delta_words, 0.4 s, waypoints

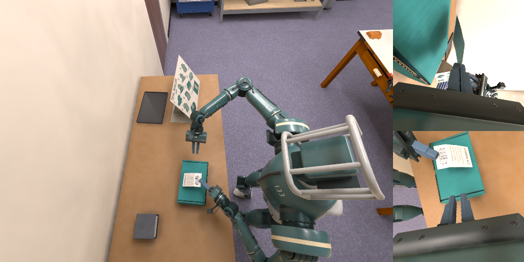R -33 935 362, -8 82 -57, -99 0 13, 11. L -2 990 205, -71 12 70, -15 -99 1, 0. Base. Camera 1135, -3 88 47, 100 3 0

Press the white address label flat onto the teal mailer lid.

R left 17 down 11 near 27 tipaway 8 L right 1 down 19 away 5 tipaway 0 close 1 B500500500
